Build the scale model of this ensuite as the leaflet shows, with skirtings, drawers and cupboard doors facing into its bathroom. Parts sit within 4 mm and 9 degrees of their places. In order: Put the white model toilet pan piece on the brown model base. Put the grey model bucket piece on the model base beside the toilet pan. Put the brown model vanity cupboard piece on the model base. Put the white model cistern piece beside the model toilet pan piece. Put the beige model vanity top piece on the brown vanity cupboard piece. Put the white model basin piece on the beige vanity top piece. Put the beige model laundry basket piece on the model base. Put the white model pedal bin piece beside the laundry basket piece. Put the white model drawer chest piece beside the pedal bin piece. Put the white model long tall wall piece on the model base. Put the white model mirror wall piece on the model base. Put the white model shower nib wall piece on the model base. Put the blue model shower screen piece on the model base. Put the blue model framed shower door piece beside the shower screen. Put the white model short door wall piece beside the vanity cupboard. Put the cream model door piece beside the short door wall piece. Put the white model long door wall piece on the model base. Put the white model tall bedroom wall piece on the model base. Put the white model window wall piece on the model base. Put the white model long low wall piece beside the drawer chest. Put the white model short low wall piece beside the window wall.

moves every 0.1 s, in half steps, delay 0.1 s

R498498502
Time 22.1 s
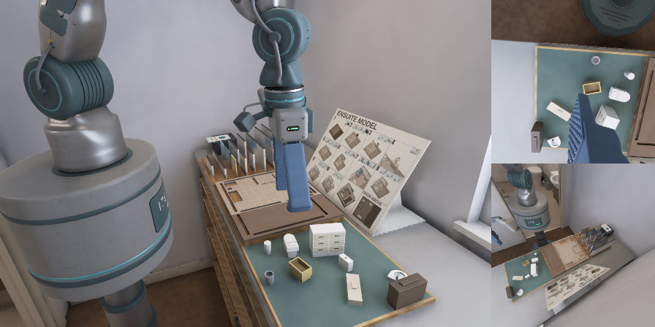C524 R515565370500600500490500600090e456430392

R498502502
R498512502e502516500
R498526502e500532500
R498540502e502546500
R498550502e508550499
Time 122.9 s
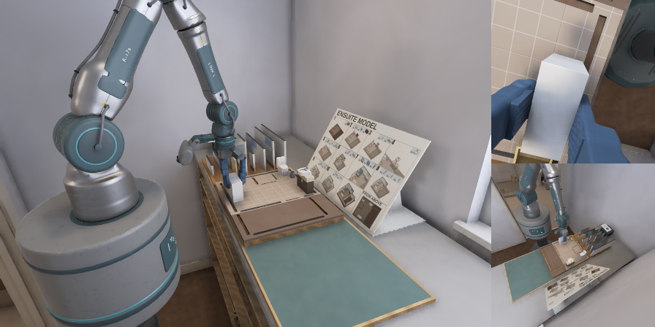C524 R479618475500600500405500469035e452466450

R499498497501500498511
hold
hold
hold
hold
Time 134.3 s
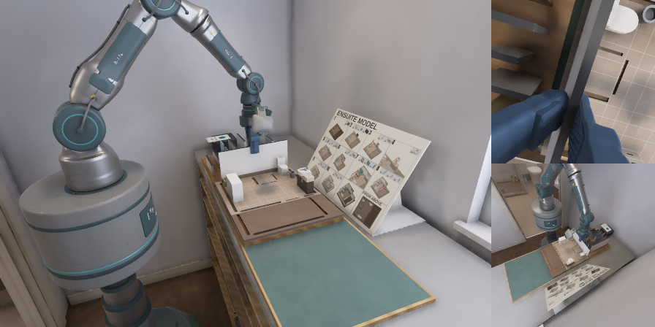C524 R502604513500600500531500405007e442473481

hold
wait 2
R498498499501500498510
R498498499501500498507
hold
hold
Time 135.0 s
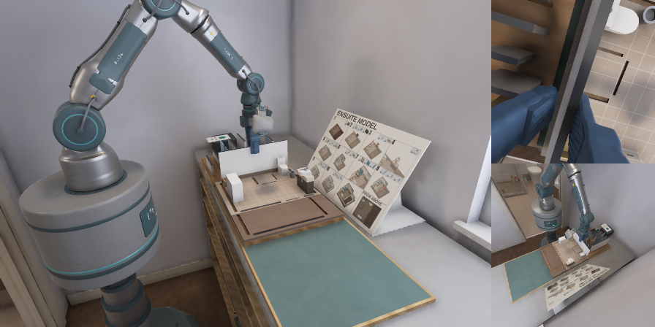C524 R502604514500600500531500405017e442473481

hold
R499498496
R500498494
hold
R497496495
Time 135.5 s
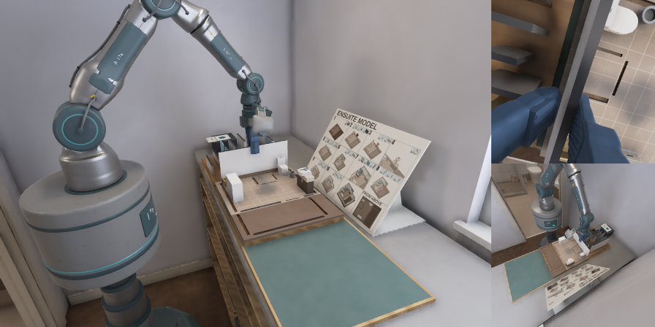C524 R502604513501600500531500405014e442473481

hold
hold
R499498497
hold
hold
R499484497
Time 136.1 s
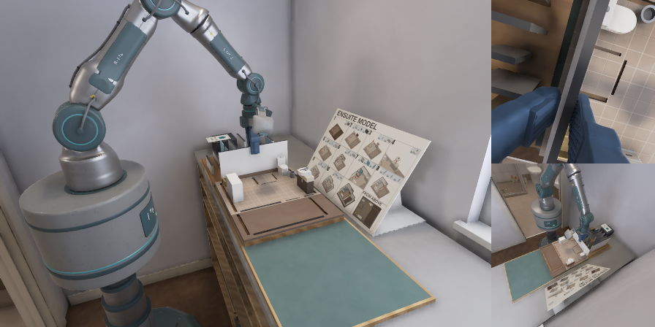C524 R502604513501600500531500405014e442473481

R498466499
R498444499
R498434499500500500510
R499436508500508500500
R501448521499520502500
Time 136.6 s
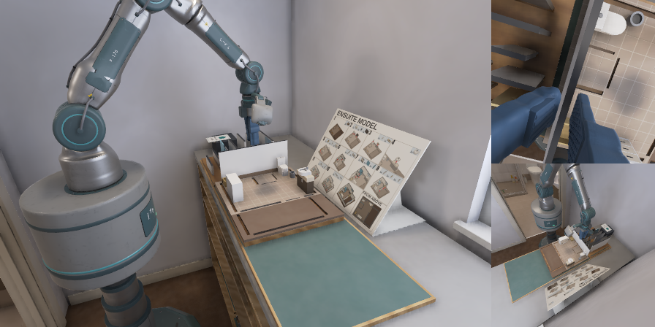C524 R502593513501600500530500405014e438469478

R506468544499540502500
R511486563500558500500
R513502579500572500500
R513510589500580500500
R514518591502584500500
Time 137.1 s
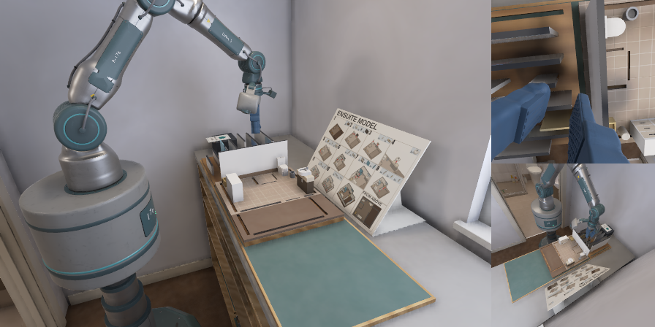C524 R505588528500600499485499401024e437471484

R515520591502584500500
R514522589502582499500
R513522590503582501500
R515524586503578500500
R513522577503570500500
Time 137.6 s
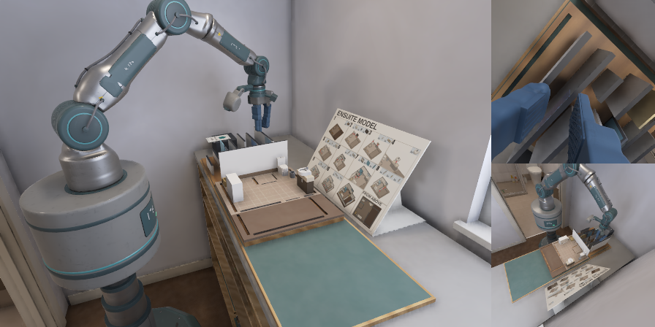C524 R509594552500600499422499438024e443484497

R509520557503554499500
R504514539503536499500
R502506516503518499500
hold
R499496497
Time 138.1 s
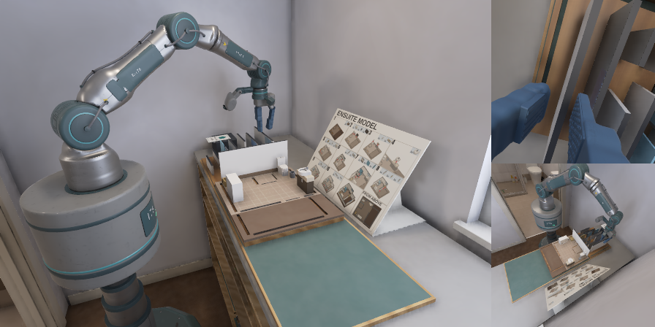C524 R511599563500600500405500469024e447494506

hold
R498500499
R499510497501500498500
R499524497
R499532497
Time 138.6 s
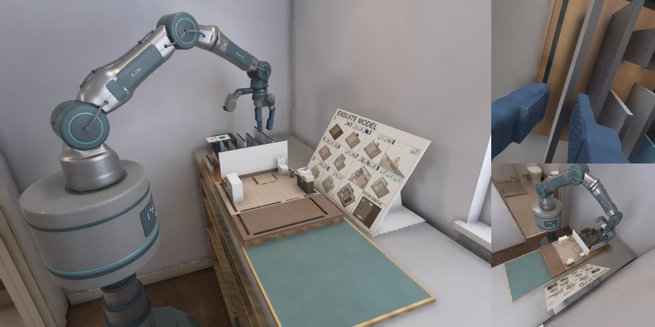C524 R511601563500600501405501469024e447495506

R500534500
R501528498
R501518498
R499508497
hold
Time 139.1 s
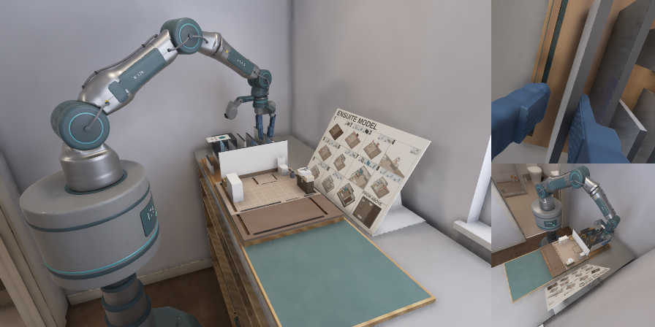C524 R512608564501600501405501469024e448498507

hold
R499496497500500500476
hold
hold
hold
hold
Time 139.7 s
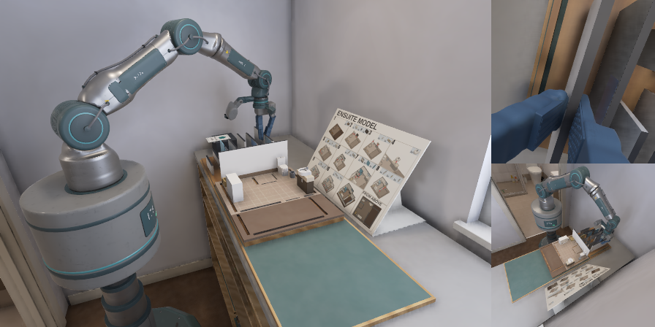C524 R512608564500600501405501469007e449499507

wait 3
R499486497
R499474497
R499456497
R499440497
R499414496
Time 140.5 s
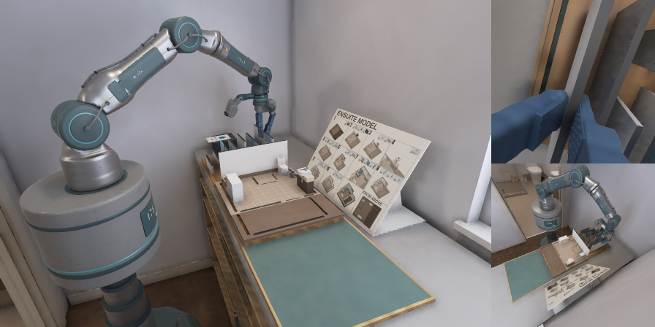C524 R512604563500600501405501469007e448497506

R501394492
R503378486
R507372479
R513374468
R519380456
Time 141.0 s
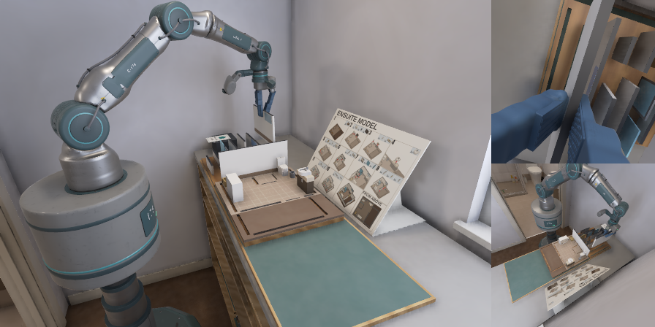C524 R513578561501600501405501469007e443486501

R525394443
R530410434
R537432422
R540450412
R546464399
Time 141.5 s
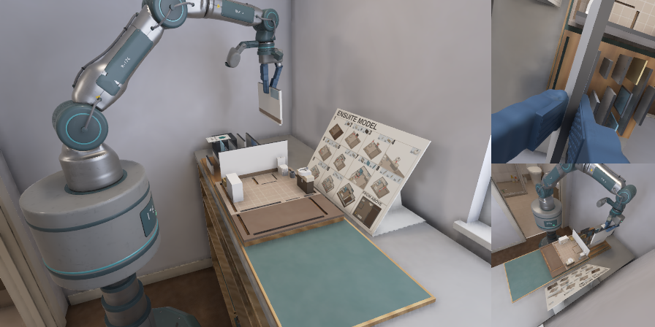C524 R520554547500600501405501469007e443479491

R552472389
R556480384
R554486387
R549504396
R544522407
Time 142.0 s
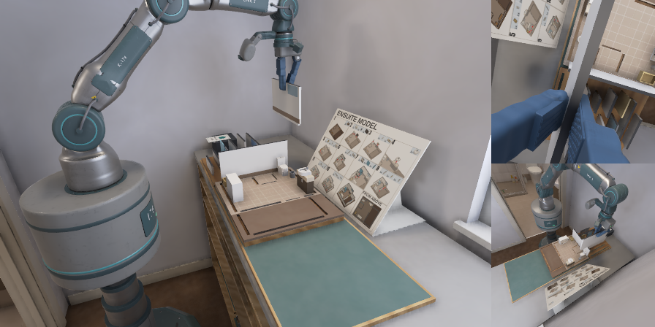C524 R533548520500600501405500469007e447477479

R534550423
R528572435
R520598454
R513614468499502502500
R506624483
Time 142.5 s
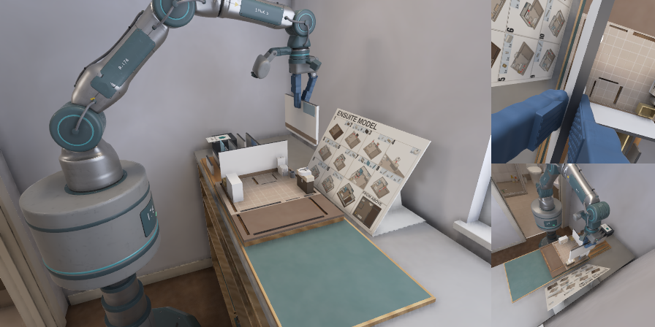C524 R543563501500600501405501469007e454480472

R501624492500500500500
R497612497
R497594497
R497568497
R499544497
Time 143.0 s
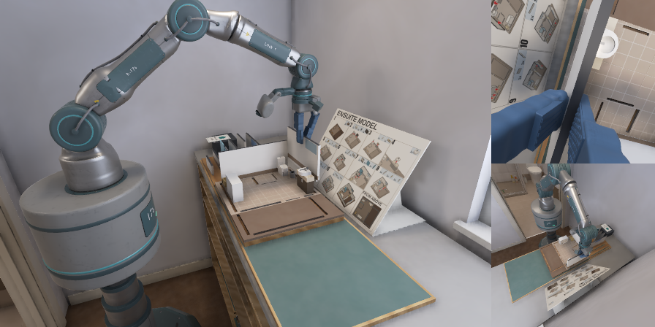C524 R544593499499600500405500469007e461489473

R496520499
hold
hold
hold
hold
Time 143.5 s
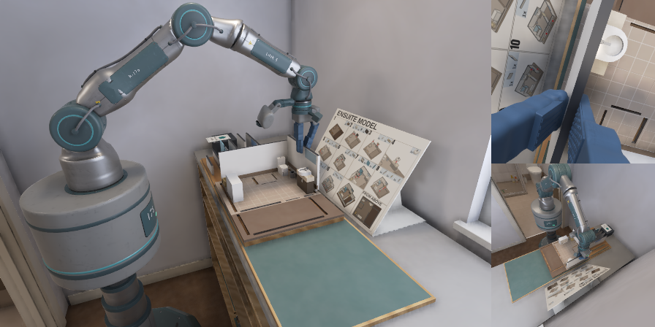C524 R544600499500600501405500469007e463492473

R497498497
R493500496
R493502496
R495504496
R499504497
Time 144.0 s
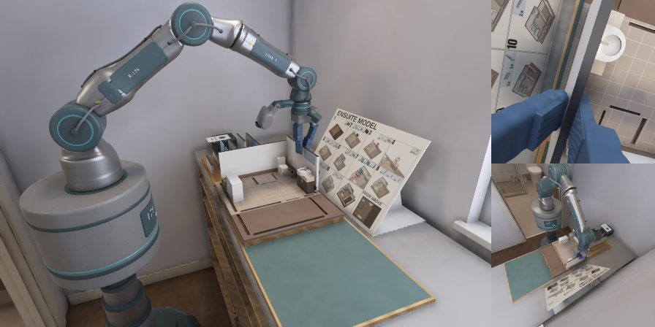C524 R543601499500600501405500469007e463491473

R499504497
R498504499
R496504499
R496504499
R499504497
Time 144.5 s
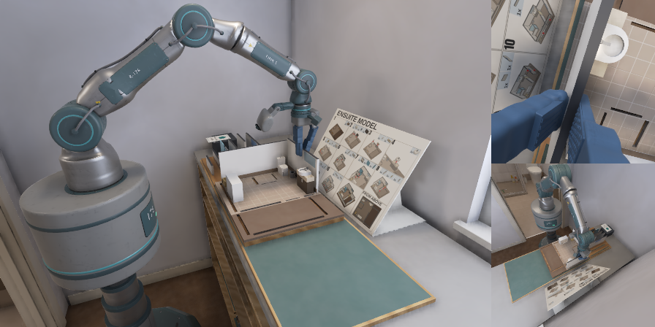C524 R543603499500600501405500469007e463492473

R499502497
hold
R496496499499500497500
hold
hold
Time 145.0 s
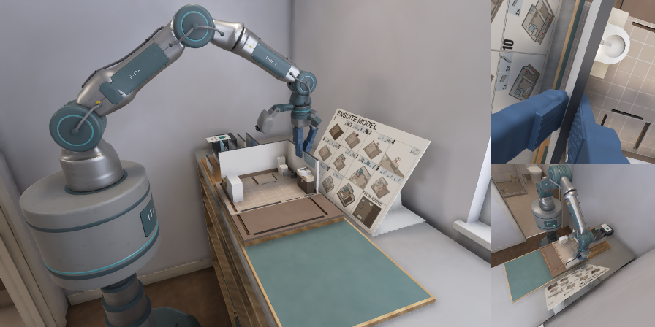C524 R543604499500600500405500469007e463493474

R499496497500500500510
R499498497500500500507
hold
R498498499
hold
